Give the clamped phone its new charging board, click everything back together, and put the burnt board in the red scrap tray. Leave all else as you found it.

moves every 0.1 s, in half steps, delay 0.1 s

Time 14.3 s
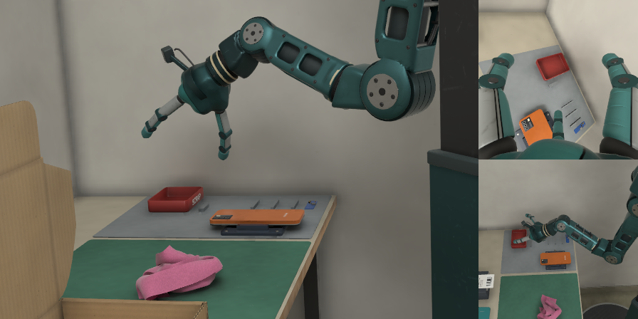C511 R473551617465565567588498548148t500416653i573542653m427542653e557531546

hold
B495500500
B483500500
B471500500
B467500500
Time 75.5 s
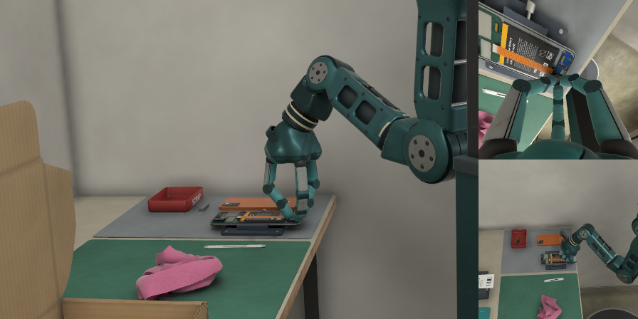C511 R519587587500600500595500470008t500487652i511506652m489506652e570552530

Rt500498500i502501500m498501500
hold
Rt500498501i503502501m497502501
Ri502501501m498501501
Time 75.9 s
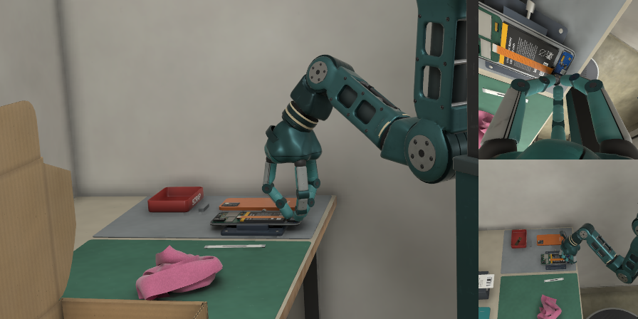C511 R519587587500600500595500470013t500485652i513507652m487507652e570552530

R498498501
R494486493501498502500
R485476484502496506500t500501500i499500500m501500500
R465480466502490516500
R448490450505484524500
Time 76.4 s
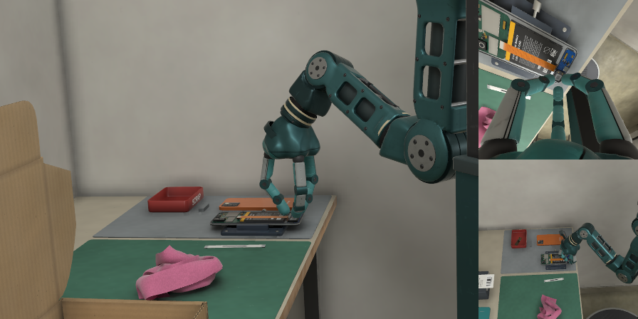C511 R517584585497600501596503472014t500485653i513508653m487508653e571552528

R441496440506482529500
R439500439505482532500
R439508440504482530500
R445518447504484528500
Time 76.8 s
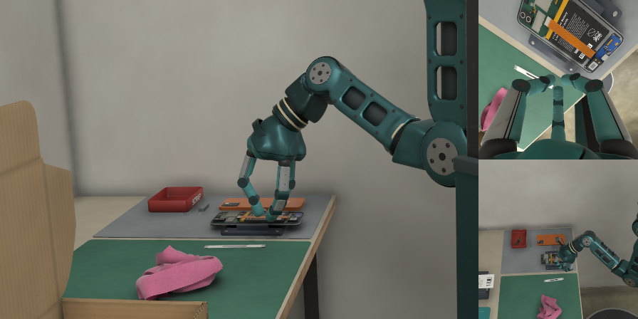C511 R503583573476597503596524485012t500486653i513507653m487507653e577552521

R465532466503490518500
R485538485
R495526497
hold
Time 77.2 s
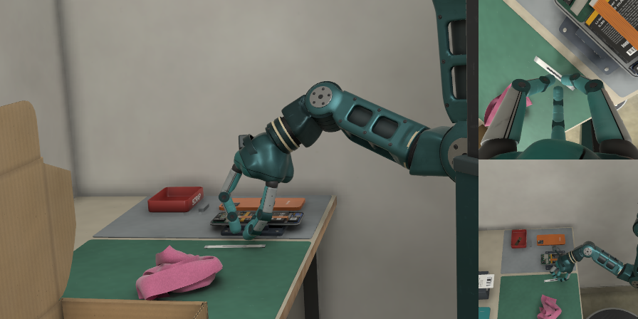C511 R497589566466594503594534491012t500486653i513507653m487507653e581552518

hold
R502500499
hold
R502502499500504500500
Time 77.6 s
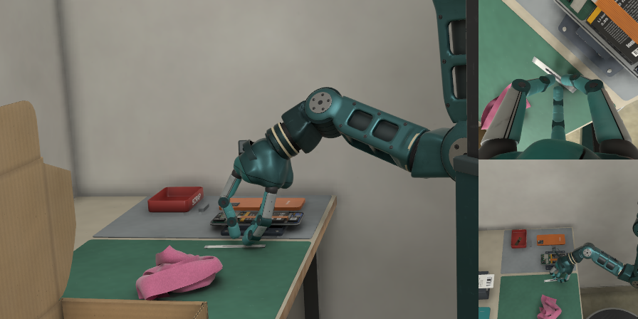C511 R497590566466594503594534491012t500486653i513507653m487507653e581552518

R502506499500506500500
R502510499500506500500
R502512499500506500500
hold
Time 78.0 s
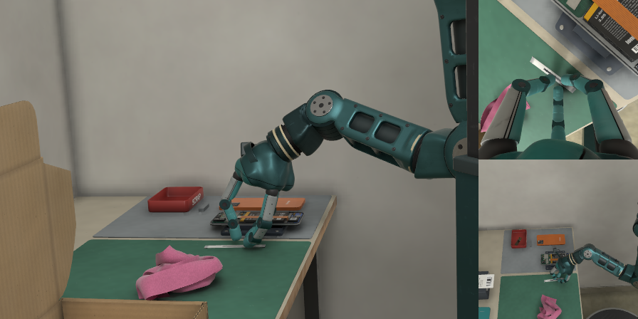C511 R497591566466594505593534488012t500486653i512507653m488507653e582552517

hold
hold
Rt500504500i498499500m502499500
Rt500506500i496498500m504498500
hold
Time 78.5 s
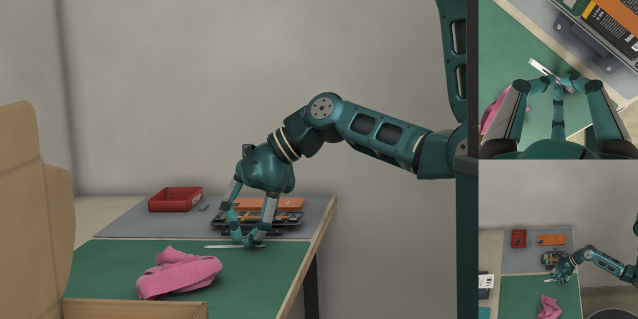C511 R497592566466594505593534487008t500489653i511506652m489506652e582552517

Rt500506499i496498500m504498500
Rt500505499i496498500m504498500
Rt500504500i496498500m504498500
Rt500502500i497499500m503498500
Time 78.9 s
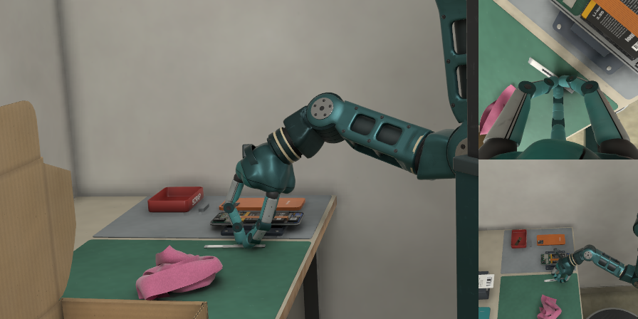C511 R497592566466594505593534487000t500493653i508504653m492504653e582552517

Rt500504497i496497497m504498497
Rt500504497
hold
hold
R500494500
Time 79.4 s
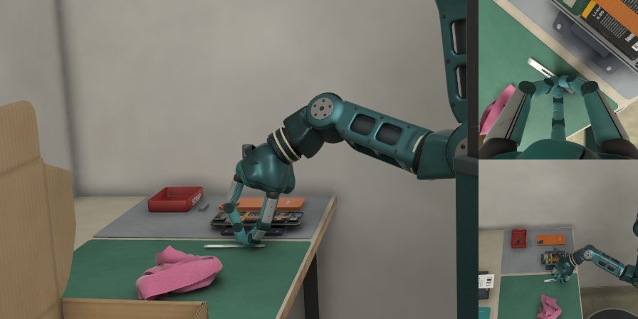C511 R497592566466594505593534487000t500493653i507504652m492504652e582552517

R498484501
R496474501499500496500
R496472501497500490500
R496478501497500490500
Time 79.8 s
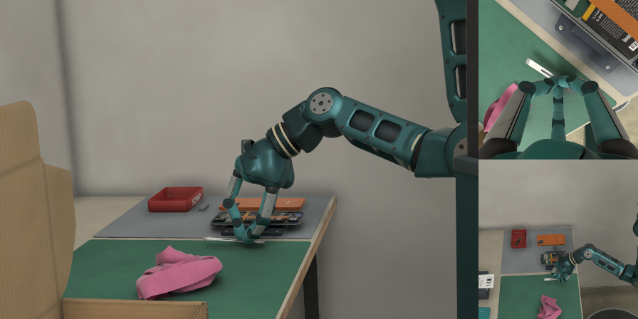C511 R497588566468595504594532487000t500493653i507504652m492504652e580552519

R498486501500500492500
R500490500
R500496500499500498500
hold
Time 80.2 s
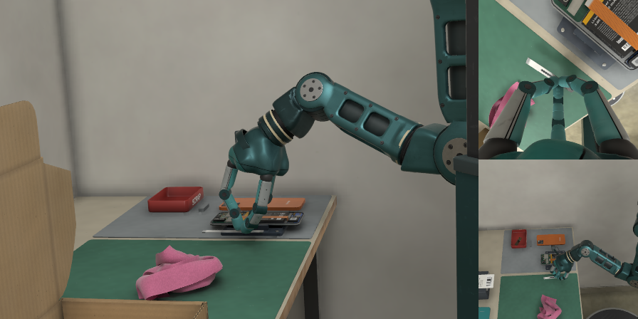C511 R497585566473596504595527486000t500493653i507504652m492504652e578552521

hold
hold
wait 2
R505490511
R512482526500502500500
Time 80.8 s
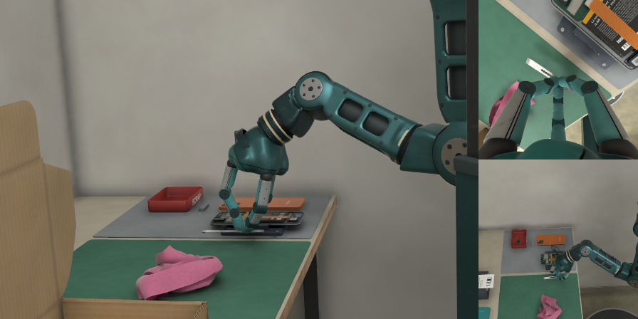C511 R497585566473596504595527486000t500493653i507504652m492504652e578552521

R524484554500504500500
R535492577500506500500
R542498590500506500500
R545502593502506499500
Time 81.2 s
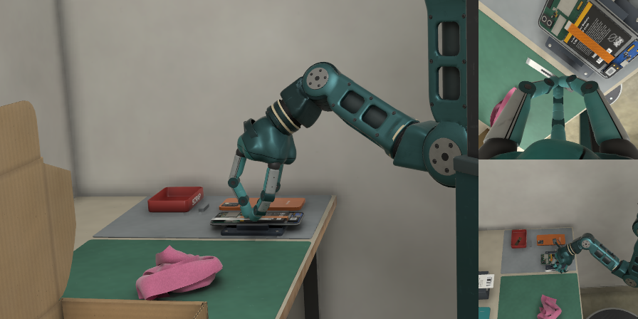C511 R503582579473596504595528483000t500493653i507504652m492504652e573552525

R542504590501506498500
R538508581
R526516553500502500500
R513524525500502500500
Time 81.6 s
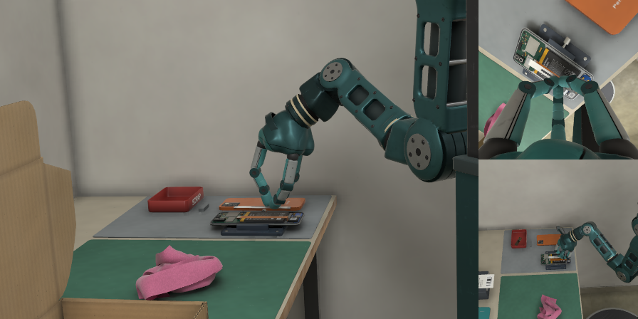C511 R512584597473596505594527481000t500493653i507504652m492504652e570552533

R504518507
hold
hold
hold
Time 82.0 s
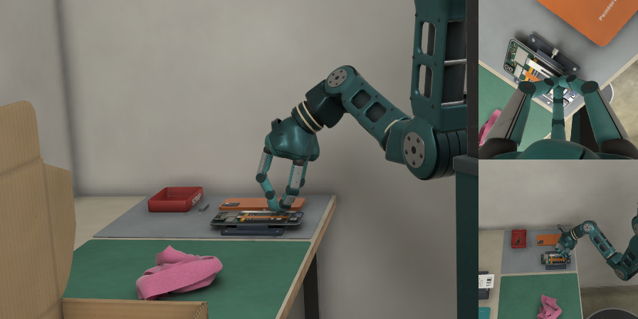C511 R512587599473596505594527480000t500493653i507504652m492504652e570552533

hold
hold
hold
hold
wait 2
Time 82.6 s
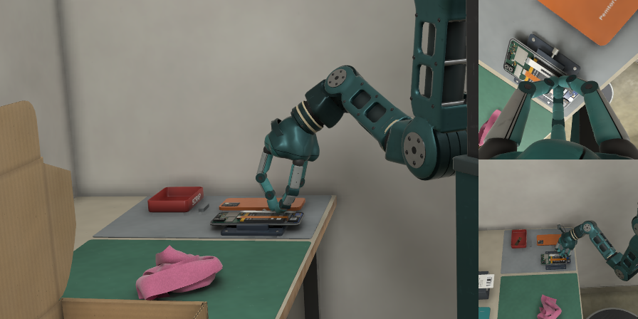C511 R512587599474596506594527480000t500493653i507504652m492504652e570552533

hold
Rt500500499i499499499m501499499
Rt500496500i503502500m497502500
Rt500493500i505503500m495503500
hold
Rm497502501
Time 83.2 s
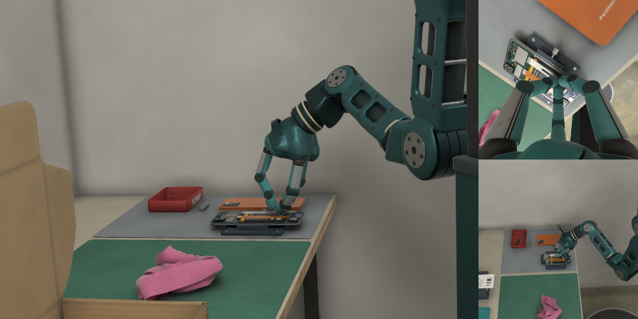C511 R512587599474596505594527480007t500488653i510506652m490506652e570552533

hold
hold
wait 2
R499490502501498498500m499501500
R495482504503494495500t500497500i503501500m496502500
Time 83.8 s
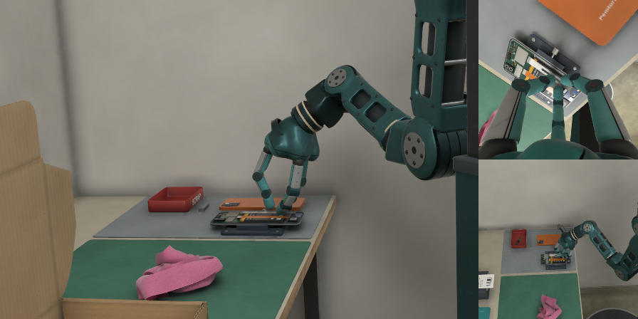C511 R512586599474596506594526480012t500486653i512507652m488507652e569552534

R493484504507488490500t500492500i507504500m492505500
R491490507512482484500t500487500i512507500m488507500
R491494507513480482500t500489500
R491498505515478479500
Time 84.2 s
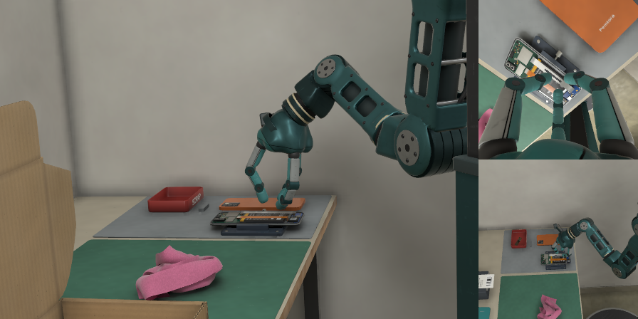C511 R511584600483598511598518493034t500474653i522512652m478513652e567551537

R491498505515476479500
R491498505515476479500
R491498507515478479500
R491500505514478477500
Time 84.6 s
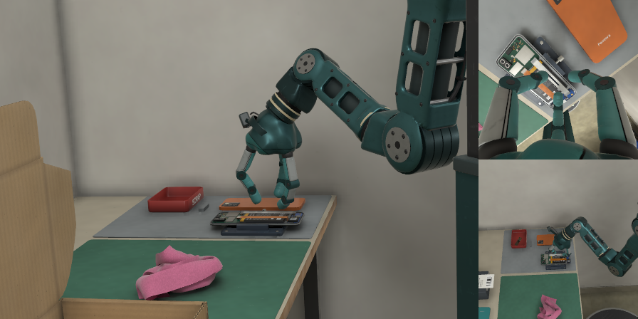C511 R510583602496598520599502511040t500472653i524514652m475514652e563551541

R491500505515478479500
R493502504513480482500
R495506504509486487500
R495508504506490492500
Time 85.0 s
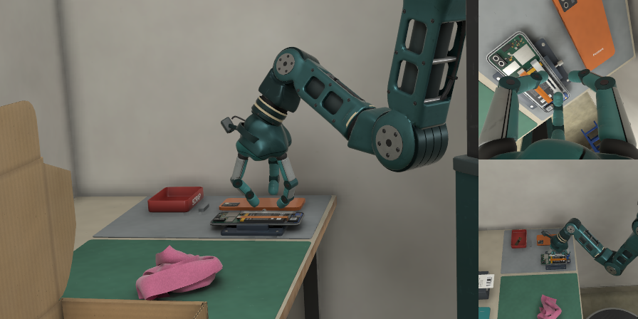C511 R508584603506596529596487525040t500472653i524514652m475514652e560550542

R497506503
hold
hold
R502504499499500498500
R502508499
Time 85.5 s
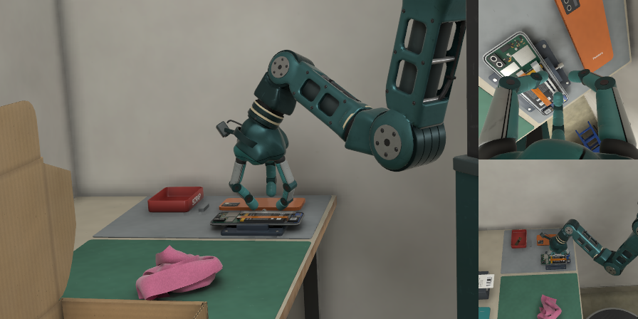C511 R508585603507595530595485527040t500472653i524514652m475514652e560550542

R500510500
R500510500
R502514499
R502518499
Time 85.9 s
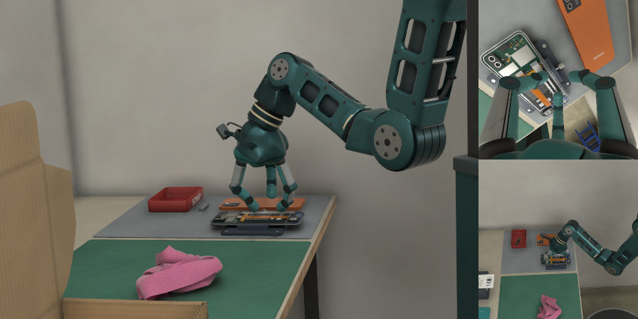C511 R508586603507595531595484527039t500473652i524514652m476514652e560550542

hold
Rt500498500m500500501
Rt500498501
Rm499500502
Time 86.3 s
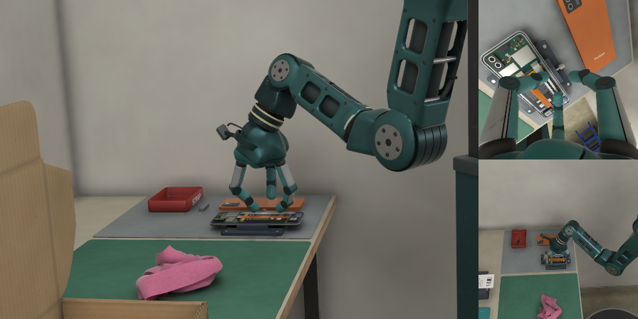C511 R508586603507595531595485527039t500473652i524514652m476514652e560550542

Ri499499500m500500501
Rt500504499i492496497m506496498
R501512502t500509497i487493495m512493495
R500496508498502501500t500508497i490494496m510494496
R502476516497504505500t500505499i496498498m505497498
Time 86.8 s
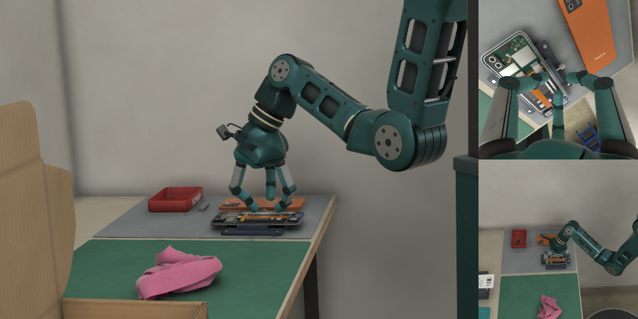C511 R508586603507595530595485527024t500477650i516509649m483510649e560550542

R497470526494510516500t500493502i507504502m493504502
R495482535491514526500t500478504i521512505m479512505
R495492541488518531500t500470503i529517504m471517504
R495494541488518531500t500475501i525514502m475514502
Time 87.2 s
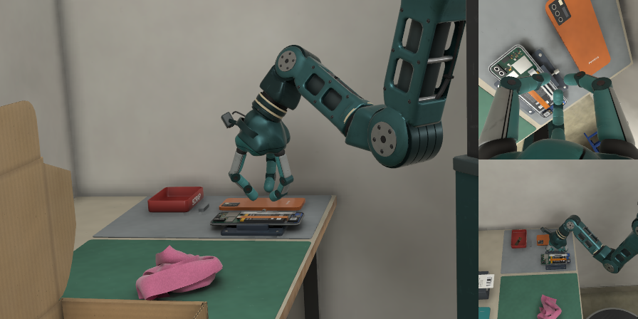C511 R507582609496597525598499519044t500467652i525514652m475515651e560549547

R493496541488518531500
R493498541488518531500
R495498541488518531500
R495498541488518531500
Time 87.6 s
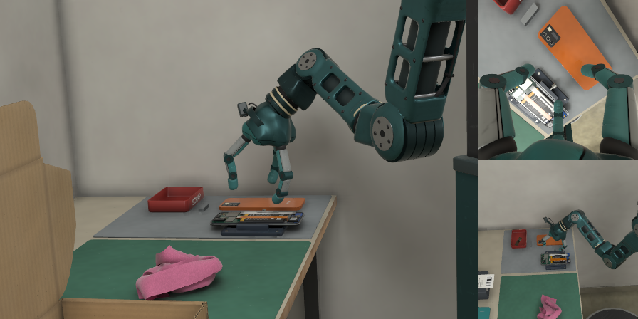C511 R505581618477596517597523505087t500448653i544526652m455526652e562548551

R495498541488518531500
R495498541490518530500
R495500541490518530500
R495504539489516528500
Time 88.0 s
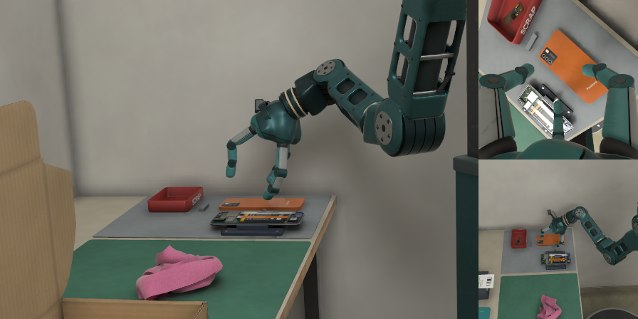C511 R503581626458590513589543489088t500447653i545526652m455526652e564547555

R496514530493512521500
R497522520497508511500
R498516509499504504500
hold
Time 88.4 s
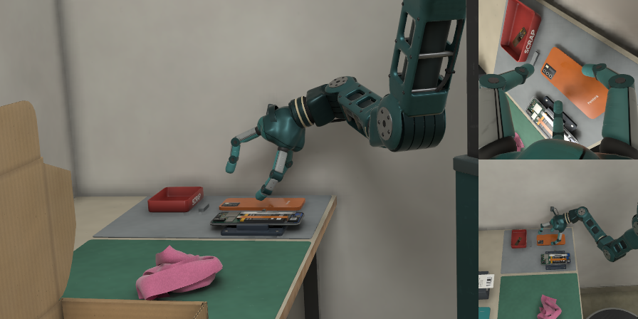C511 R502584632448584513582554480088t500447653i545526652m455526652e564546558

hold
hold
R499510498501500502500
R498520499
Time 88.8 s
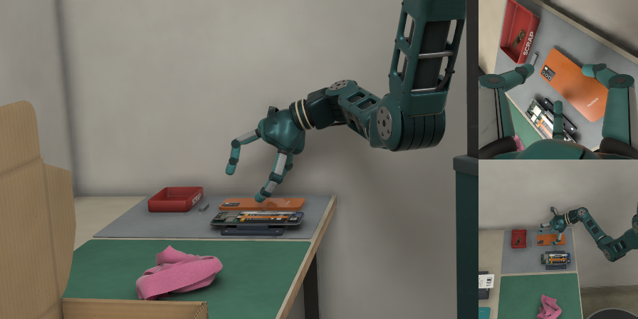C511 R502584632447584513582554480088t500447653i545526652m455526652e564546557

R499522498
R500518500
R500512500
hold
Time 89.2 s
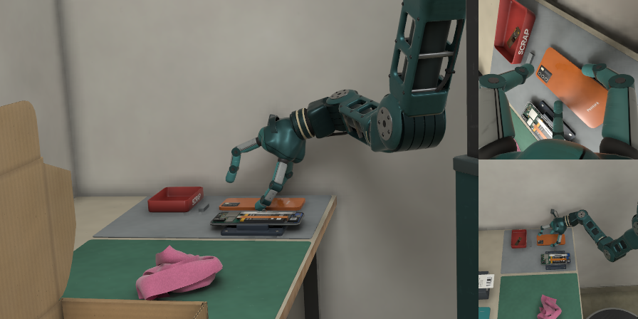C511 R502588632447584513581555480088t500447653i545526652m455526652e564546557

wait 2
Rt500506500i495497500m505497500
Rt500511500i490494500m510494500
Rt500512500i494496500m510494500
Rt500502500m505497500
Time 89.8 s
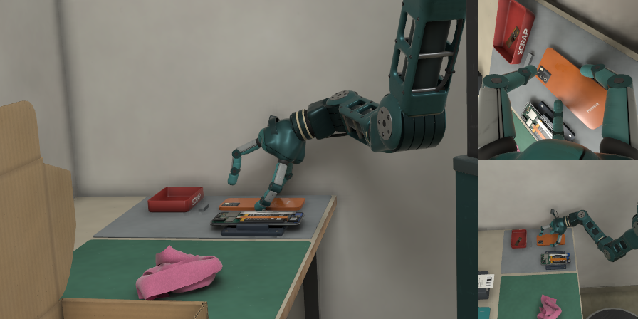C511 R502588632447584513581555480076t500457653i542524653m459524653e564546557

Rt500505499i489494499m511494499
Rt500506499i487492498m512493498
Rt500508499i486492498m513492498
Rt500506498i486492497m513492497
